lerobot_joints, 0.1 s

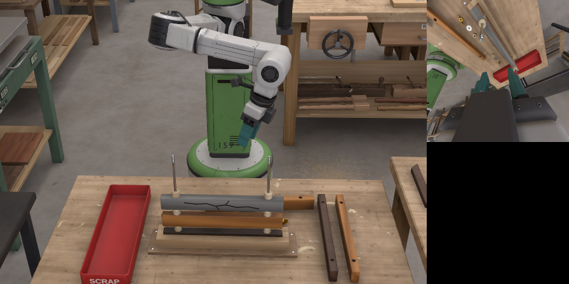R joints 30 108 -92 106 106 -100 9, 823 82 1123, -6 -29 -95, 91 -41 7, 43. Torso joints 452. Base. Camera 2206 86 1967, -85 -6 -53, -6 100 -2
{"j1.pos": 30.0, "j2.pos": 108.2, "j3.pos": -92.4, "j4.pos": 106.5, "j5.pos": 105.9, "j6.pos": -100.0, "j7.pos": 9.5, "grip.pos": 46, "t1.pos": 451.9, "forward.pos": 0.0, "left.pos": 0.0, "turn_left.pos": 0.0}

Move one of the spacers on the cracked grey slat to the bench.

{"j1.pos": 36.7, "j2.pos": 107.8, "j3.pos": -92.0, "j4.pos": 109.5, "j5.pos": 103.0, "j6.pos": -101.1, "j7.pos": -1.0, "grip.pos": 46, "t1.pos": 452.0, "forward.pos": 0.1, "left.pos": -0.2, "turn_left.pos": 0.0}
